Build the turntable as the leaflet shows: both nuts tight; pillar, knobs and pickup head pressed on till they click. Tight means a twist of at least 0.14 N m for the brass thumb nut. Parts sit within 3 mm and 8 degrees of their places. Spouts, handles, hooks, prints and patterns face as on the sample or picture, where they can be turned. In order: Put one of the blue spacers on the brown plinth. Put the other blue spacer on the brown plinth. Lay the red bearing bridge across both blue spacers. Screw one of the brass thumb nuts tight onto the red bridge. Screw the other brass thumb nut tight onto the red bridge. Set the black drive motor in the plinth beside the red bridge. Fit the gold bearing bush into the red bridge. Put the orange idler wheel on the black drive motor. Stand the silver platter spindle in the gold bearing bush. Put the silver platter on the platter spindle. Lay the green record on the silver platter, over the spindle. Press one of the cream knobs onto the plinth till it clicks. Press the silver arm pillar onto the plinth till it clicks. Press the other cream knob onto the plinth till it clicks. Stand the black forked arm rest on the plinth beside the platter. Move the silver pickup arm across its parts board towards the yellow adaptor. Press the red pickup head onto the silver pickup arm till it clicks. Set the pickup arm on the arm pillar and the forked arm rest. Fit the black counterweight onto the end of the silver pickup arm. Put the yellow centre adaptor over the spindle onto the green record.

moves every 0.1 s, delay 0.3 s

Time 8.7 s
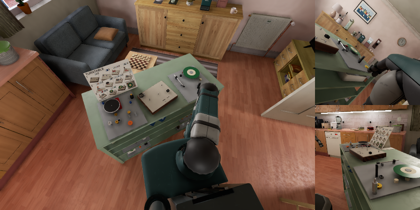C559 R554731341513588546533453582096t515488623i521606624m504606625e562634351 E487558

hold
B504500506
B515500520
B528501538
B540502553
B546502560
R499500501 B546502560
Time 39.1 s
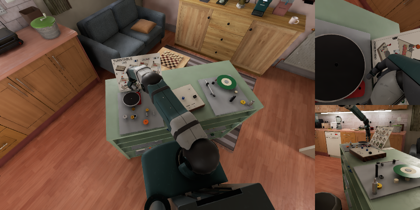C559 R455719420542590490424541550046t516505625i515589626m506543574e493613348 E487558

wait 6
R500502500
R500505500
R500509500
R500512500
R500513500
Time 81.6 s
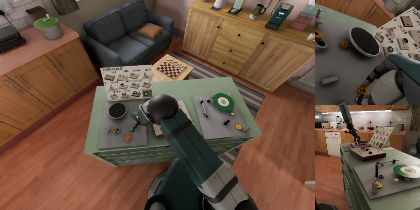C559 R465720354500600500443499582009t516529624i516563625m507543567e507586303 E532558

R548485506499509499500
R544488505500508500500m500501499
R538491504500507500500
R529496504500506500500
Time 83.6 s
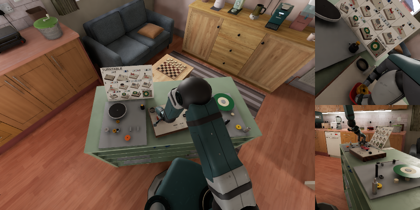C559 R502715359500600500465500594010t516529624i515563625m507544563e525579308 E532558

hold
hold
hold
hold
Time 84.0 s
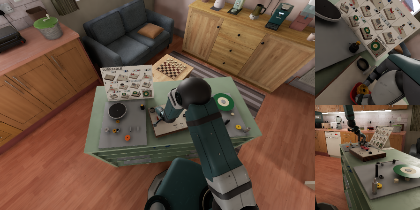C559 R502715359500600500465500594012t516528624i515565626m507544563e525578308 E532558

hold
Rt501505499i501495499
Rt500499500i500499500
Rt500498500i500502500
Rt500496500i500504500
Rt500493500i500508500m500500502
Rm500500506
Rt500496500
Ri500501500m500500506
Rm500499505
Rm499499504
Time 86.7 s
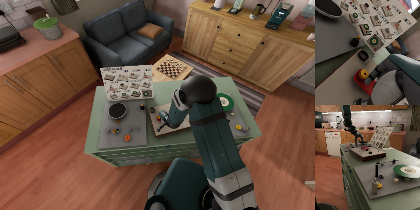C559 R507714350500600500467500594021t516521624i515570625m506543574e526575307 E532558

R489500502i500502500
R490500506500498500500i500503501
R492500510500499500500i499505501
R495500512i499506501
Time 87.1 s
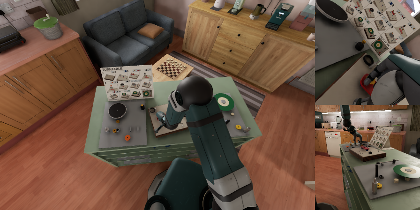C558 R503714349500600500463500593020t516521625i516568625m506543574e524576306 E532558

R499500512500501500500i499506501
R503500511500502500500
R507500510500502500500i499505500
R510500507500502500500
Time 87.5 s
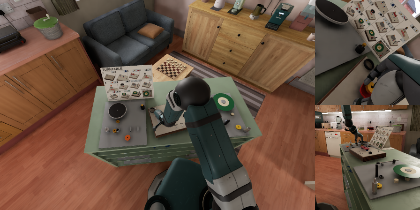C559 R500714353500600500463500593021t516521625i516571625m506543574e523577307 E532558

R512500504500503500500i499501500
R513500501500503500500i499499500
R511500497i499497500
R510500494500501500500
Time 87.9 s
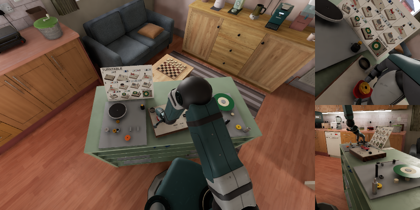C559 R504714356500600500466500594024t516521624i515577626m506543574e526577308 E532558

R508500491500501500500i500495499
R505500489i501495499
R501500488i501494499
R497500488500499500500i501494499
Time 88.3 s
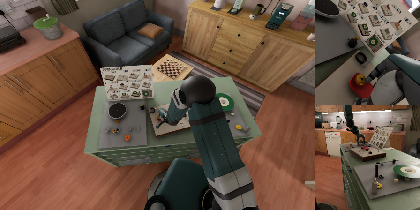C559 R508714354500600500468500595024t516521624i514577626m506543574e527576308 E532558

R493500490500498500500i501494500
R489500492500497500500
R487500495500497500500i501498500
R487500499500497500500i501500500
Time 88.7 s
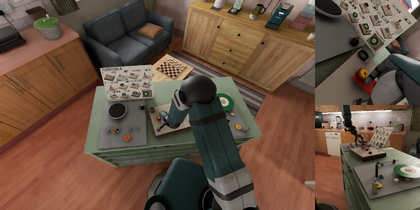C559 R507715350500600500467500594021t516521624i514571625m506543574e526576307 E532558

R489500503500497500500i500502500
R490499506i500503501
R492499509i499505501
R495499512i499506501
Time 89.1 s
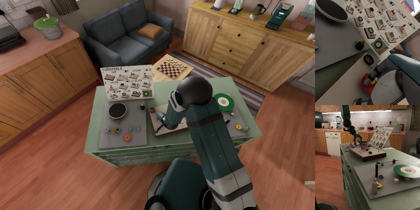C559 R503715349500600500463500593020t516521625i516568625m506543574e524576307 E532558

R499500513i499506501
R503500512500501500500i499506500
R507500510500502500500
R510500507500503500500i499503500
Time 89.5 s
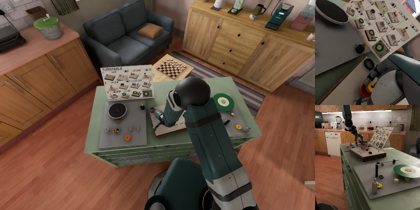C558 R501715353500600500463500593021t516521625i516570625m506543574e523577307 E532558

R512500504500503500500i499501500
R513500501500503500500i499499500
R512500497
R510500494500501500500i500497500
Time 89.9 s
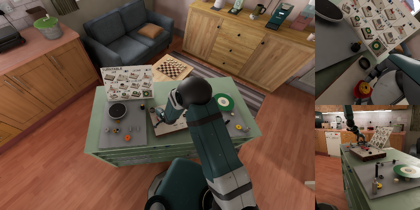C559 R504715356500600500466500594024t516521624i515577626m506543574e526577308 E532558

R508500491500501500500i500496500
R505500489i500495500
R501500488i501494499
R497500488500498500500i501493499
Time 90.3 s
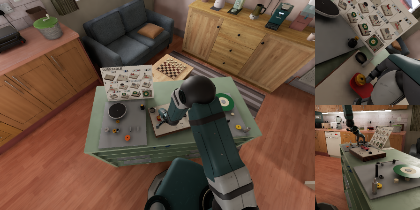C559 R508715354500600500468500595024t516521624i514577626m506543574e527576308 E532558

R493500490i501494499
R489500493500497500500i502495500
R487500496500497500500
R487500499500497500500
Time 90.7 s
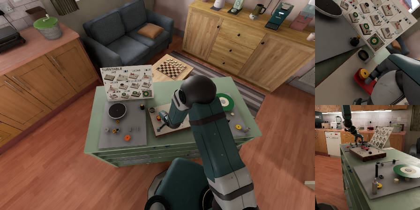C559 R507715350500600500467500594021t516521624i514571625m506543574e526576307 E532558

R489500503500498500500i500502500
R490500506500498500500i499503500
R492499506i499505501
R496499504i499507501
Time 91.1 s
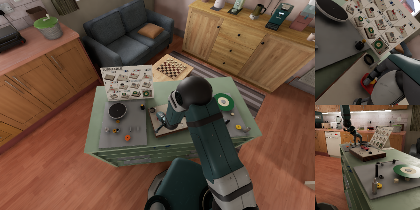C559 R503715349500600500463500593020t516521625i516568625m506543574e524576307 E532558

Ri499506501
Ri499506500
hold
R500500504
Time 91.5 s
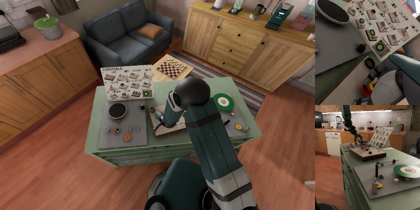C559 R501715351500600500462500593021t516521625i516570625m506543574e523576307 E532558

R499500508i499504500
R499500511500501500500
R500500511
R501500508
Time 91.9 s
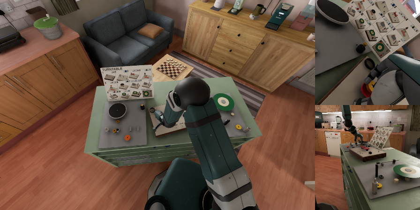C558 R500715352500600500462500593022t516521624i515573625m506543574e523577307 E532558

Ri500499500
R500500501i500497500
hold
hold
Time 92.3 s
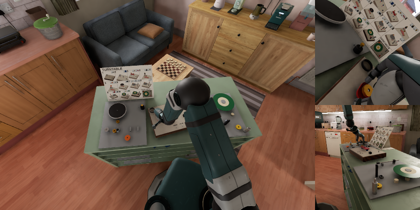C559 R500715356500600500463500593023t516521624i515575625m506543574e523577307 E532558

R502501503500501500500t500502500
R504502507500502500500t500506499i501495499m500500499
R505502507t499502500i500499500m500501500
R504502505500501500500t500505499i501495499m500500499
R502501503t499500500i500500501m500500501
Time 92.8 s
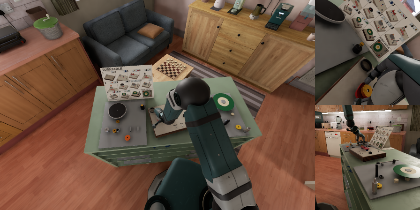C559 R501715357500600500464500593020t516523624i515572625m506543574e524578308 E532558

Rt500504499i500496499m500500499
Rt500499500i500501500m500500501
R501500500i499500500
Rt500497501
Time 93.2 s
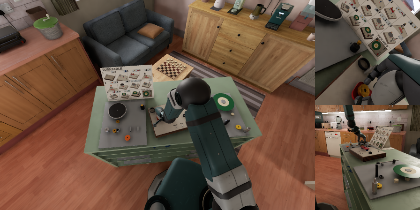C559 R502716359500600500465500594016t515526624i516570625m506543574e525579309 E532558

hold
Rt500503500i500496500
Rt500505500
Rt500505500i500496500
Rt500504500i500496500
Rt500504500i500496500
Rt500501500i500499500
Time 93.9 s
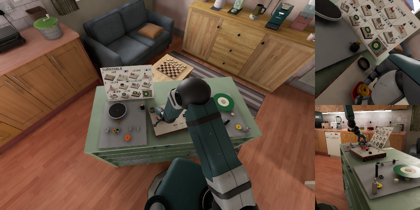C559 R502716359500600500465500594012t515528624i515567625m506543574e525579309 E532558

Rt500502499i500498499m500500498
Rt500504499i501495499m500500497
hold
Rm500500497
Ri500496499
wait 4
